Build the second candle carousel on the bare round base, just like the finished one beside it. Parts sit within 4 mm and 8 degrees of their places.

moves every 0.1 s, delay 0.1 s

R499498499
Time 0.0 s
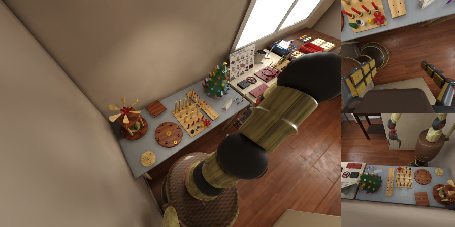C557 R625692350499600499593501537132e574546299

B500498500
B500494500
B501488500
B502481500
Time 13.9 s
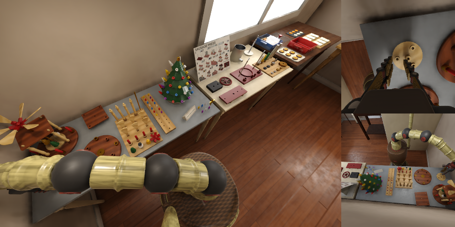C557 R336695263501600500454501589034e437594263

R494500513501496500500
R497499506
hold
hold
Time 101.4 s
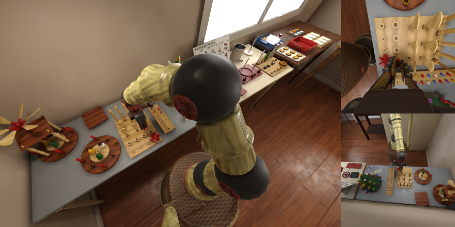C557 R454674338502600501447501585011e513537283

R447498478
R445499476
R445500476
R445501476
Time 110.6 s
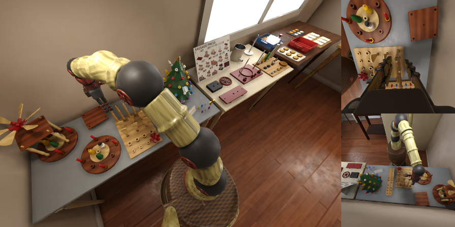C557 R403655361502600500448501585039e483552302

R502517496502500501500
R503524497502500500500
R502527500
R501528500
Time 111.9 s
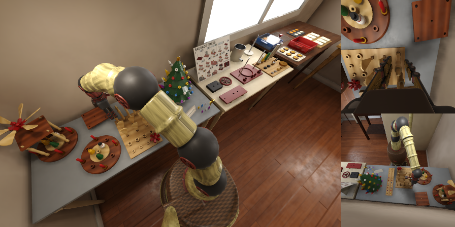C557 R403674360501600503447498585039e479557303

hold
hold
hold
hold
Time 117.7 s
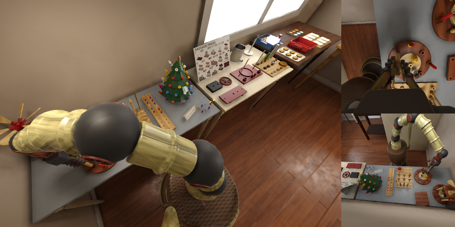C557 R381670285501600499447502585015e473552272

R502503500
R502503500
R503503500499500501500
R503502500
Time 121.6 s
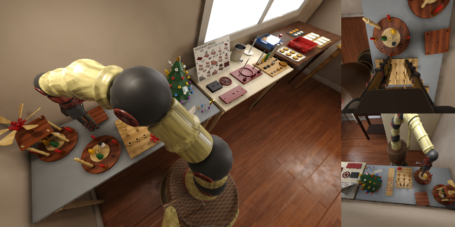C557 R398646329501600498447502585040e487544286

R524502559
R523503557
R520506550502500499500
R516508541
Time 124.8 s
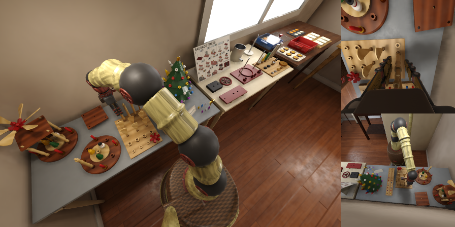C557 R411675367505600501447502585038e482557307

hold
hold
hold
hold
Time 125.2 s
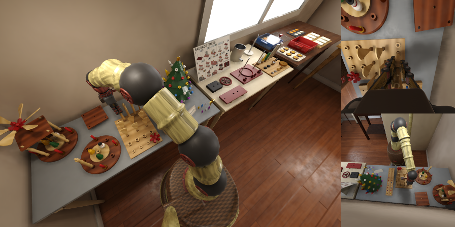C557 R412675367505600501447502585016e482557307

hold
hold
R501494499
R501488499
R501478499
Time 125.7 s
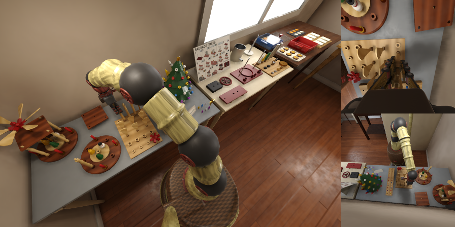C557 R412674367505600501447502585015e482557307

R500470498
R495465494
R490464487
R483469478
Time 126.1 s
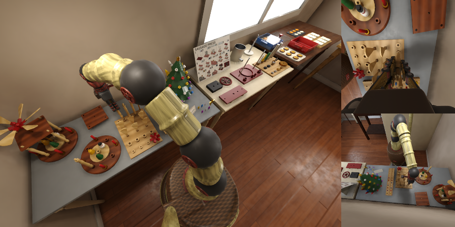C557 R410662365505600501447502585015e484554304

R476474470
R468483461500500501500
R464489455
R462493452499500502500
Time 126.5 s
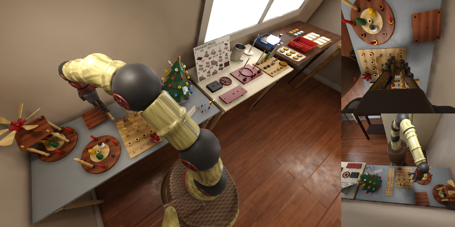C557 R401654355505600501447501585015e481551298

R462492452
R462493452
R461493452
R461494451499500501500
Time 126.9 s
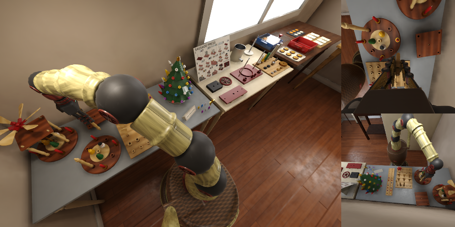C557 R383651334504600501447501585015e474553292

R462495453499500502500
R466500457
R472508464
R479518473
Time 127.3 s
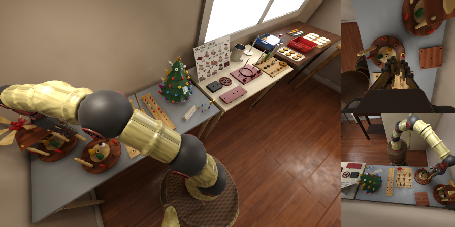C557 R367651316503600501447501585015e466558285

R486525482
R493527490
R499524496
R502516499
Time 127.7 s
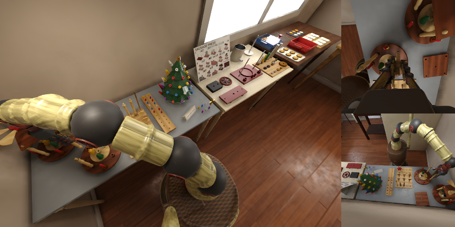C557 R362660309503600500447501585015e460564283

R502509500500500501500
R501502500
hold
hold
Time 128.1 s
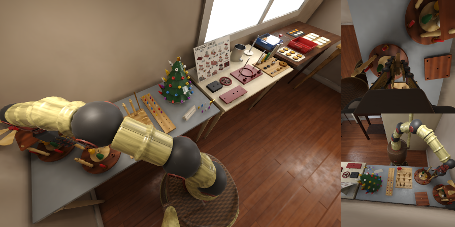C557 R362666309502600500447501585015e459565283

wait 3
R503498500
R504499501
R506499502499500500500
R506499502
R506499502
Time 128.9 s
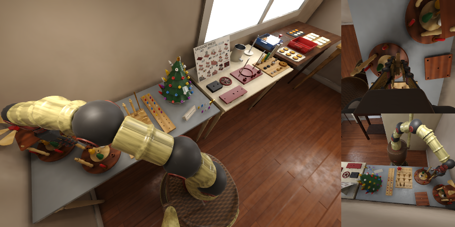C557 R363666310502600500447501585015e459564283

R506499502
R505500502
R503501501
R502503499
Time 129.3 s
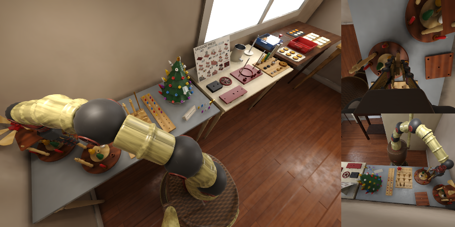C557 R365667311502600499447502585015e460564284

R501503499
R502502499500500501500
R502502500499500501500
R503502500
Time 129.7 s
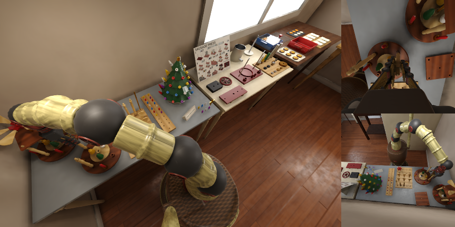C557 R365669311501600499447501585015e460564284

R502503500
R502504500500500501500
R502503500
R503502500
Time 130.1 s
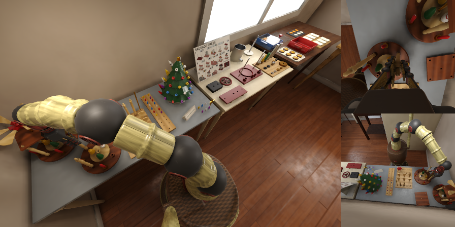C557 R365671311500600498447502585015e460564284

R502502500499500501500
R502503500
R502503500
R502502500
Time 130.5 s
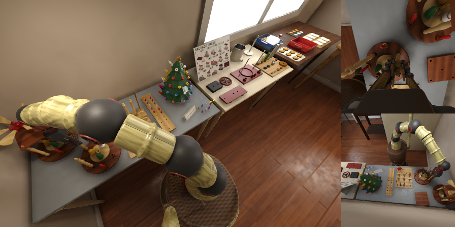C557 R365672311500600497447502585015e460564285

hold
R502501499
hold
R501498500
R502498499
hold
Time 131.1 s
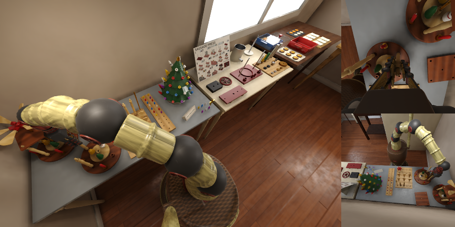C557 R365673311500600497447502585015e460565285

R502498499
hold
hold
R502498499500500500524
hold
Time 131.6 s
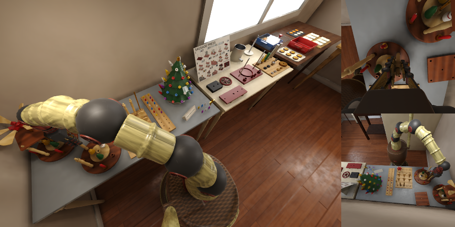C557 R365673311499600497447502585015e460565285

hold
hold
hold
hold
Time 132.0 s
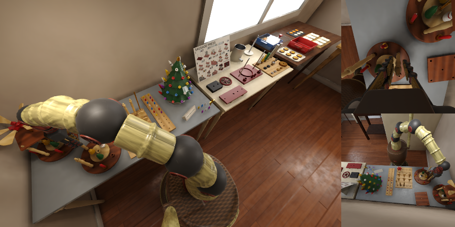C557 R365673311499600497447502585029e461564285

hold
hold
R501494500
R501490500
R501481500
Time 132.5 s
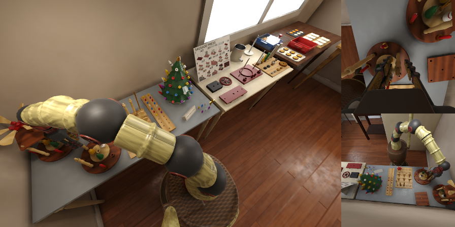C557 R365673311500600497447502585039e461564285

R502472499
R502461499
R502456500
R506456504
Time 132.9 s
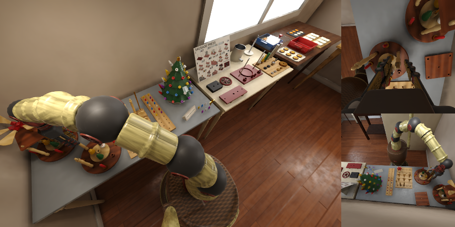C557 R366665311500600497447502585039e463561284

R511462510
R519470519
R526478527
R534488535501500499500
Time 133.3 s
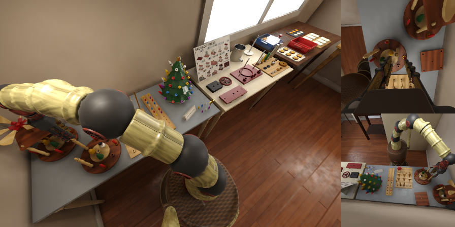C557 R369647316499600498447502585039e468555285

R538496540
R541501543
R542502544
R542501545501500499500
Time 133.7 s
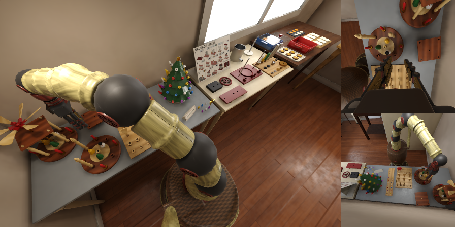C557 R383645331500600498447502585039e477550289

R542502544
R542502545
R543502546
R543502545502500499500
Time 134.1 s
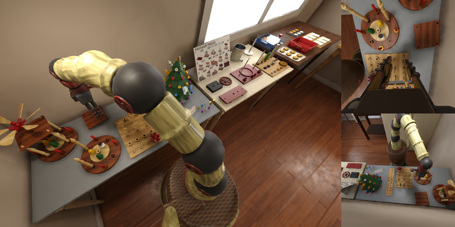C557 R400647349500600498447502585039e485548295

R541503543
R536505537
R530508531501500499500
R522509522
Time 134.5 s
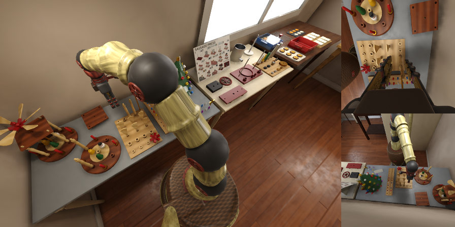C557 R414648364501600499447501585039e491547301

R515509515
R508507507
R504505502
hold
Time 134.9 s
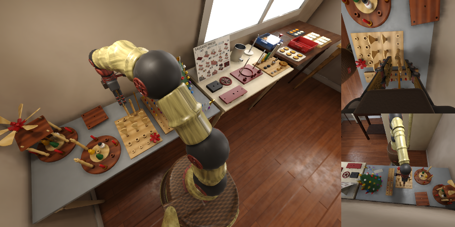C557 R422653373501600499447501585039e493548304

hold
hold
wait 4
R501500498501500500500
R501504496502500500500
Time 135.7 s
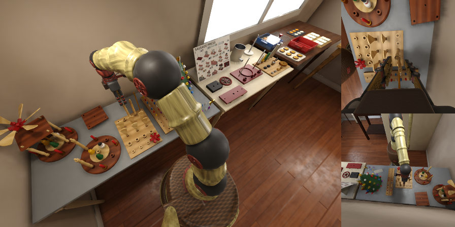C557 R422654373502600500447501585039e493548304

R500511495502500500500
R500518495502500500500
R500525497502500500500
R501529499
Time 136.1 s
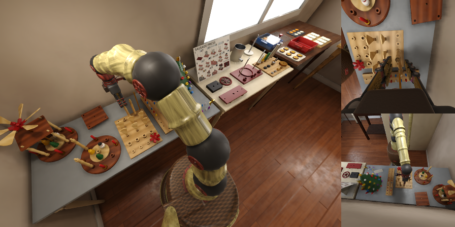C557 R422659372502600502447499585039e492549304

R502530500
R502527500
R502519500
R502511500
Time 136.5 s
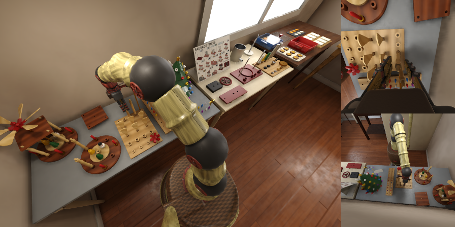C557 R422671372502600503447498585039e489552306

R502504500
hold
R501498499
R501498499500500500460
hold
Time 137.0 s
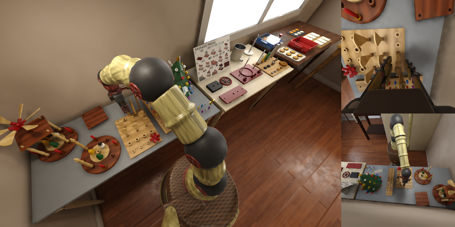C557 R422674372502600503447498585039e489553307

hold
hold
hold
hold
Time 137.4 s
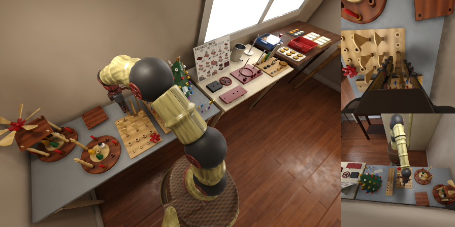C557 R422674372502600503447498585027e489553307

hold
hold
hold
hold
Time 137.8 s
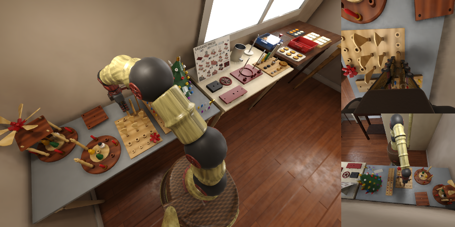C557 R422674372502600503447498585015e489553307

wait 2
R501494499
R501490499
R501481499
R501473499
R501462499
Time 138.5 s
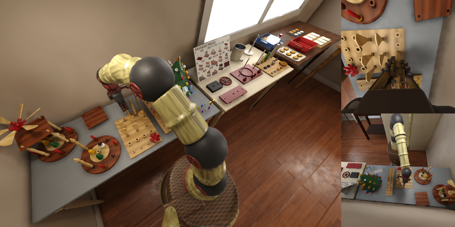C557 R422671372502600503447498585015e490552306

R501454499
R501448498
R501449496
R499456489
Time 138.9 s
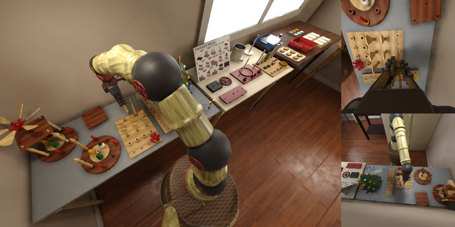C557 R422654371502600504447498585015e493547302

R497467481
R494479470499500500500
R491489460
R490500451
